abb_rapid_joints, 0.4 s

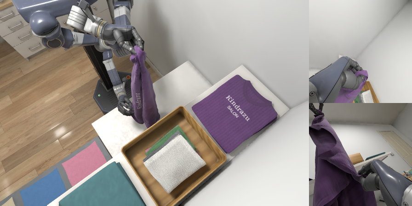R joints 101 -47 -59 66 127 -66 -122, 554 -65 273, 95 30 9, 17 -74 65, 0, tips 13 54 118, 23 57 126, 3 59 126, -13 51 122, -28 53 109. L joints -34 90 -22 70 -55 -109 112, 563 0 758, 97 -10 -21, -10 -99 -1, 0, tips 18 -47 121, 21 -60 126, 4 -55 125, -12 -51 122, -28 -53 109. Torso joints 682. Base. Camera 920 -181 1286, -30 22 -93, 59 81 0
T_ROB_R: MoveAbsJ [100.7,-47.3,-59.0,66.5,127.4,-65.9,-122.1], vmax, fine, tool0;
T_ROB_R: g_MoveTo 0.0;
T_ROB_R: Set_thumb [13.1,54.3,118.1];
T_ROB_R: Set_index [23.0,57.4,125.9];
T_ROB_R: Set_middle [2.7,58.8,125.7];
T_ROB_R: Set_ring [-12.6,51.5,121.8];
T_ROB_R: Set_little [-28.0,53.3,109.2];
T_ROB_L: MoveAbsJ [-34.3,89.5,-22.3,69.6,-54.8,-108.7,112.1], vmax, fine, tool0;
T_ROB_L: g_MoveTo 0.0;
T_ROB_L: Set_thumb [18.0,-46.6,120.9];
T_ROB_L: Set_index [21.4,-60.0,126.4];
T_ROB_L: Set_middle [4.0,-54.7,124.5];
T_ROB_L: Set_ring [-12.3,-50.6,121.9];
T_ROB_L: Set_little [-27.9,-52.7,108.7];
Set_torso [682.3];
Set_base [0.0,0.0,0.0];

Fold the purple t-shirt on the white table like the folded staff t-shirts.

T_ROB_R: MoveAbsJ [88.2,-48.4,-54.3,83.0,122.9,-50.9,-109.9], vmax, fine, tool0;
T_ROB_R: Set_thumb [19.6,75.4,104.1];
T_ROB_R: Set_index [19.3,33.3,114.7];
T_ROB_R: Set_middle [4.6,46.7,119.8];
T_ROB_R: Set_ring [-12.6,51.4,121.8];
T_ROB_R: Set_little [-27.9,53.3,109.3];
T_ROB_L: MoveAbsJ [-35.4,86.9,-18.2,74.0,-57.4,-107.4,108.0], vmax, fine, tool0;
T_ROB_L: g_MoveTo 0.4;
T_ROB_L: Set_thumb [21.0,-75.6,103.0];
T_ROB_L: Set_index [19.5,-33.9,114.6];
T_ROB_L: Set_middle [4.6,-45.4,119.5];
T_ROB_L: Set_ring [-12.3,-50.9,121.9];
T_ROB_L: Set_little [-27.9,-53.0,108.8];
Set_torso [679.8];
Set_base [-0.2,0.0,0.0];
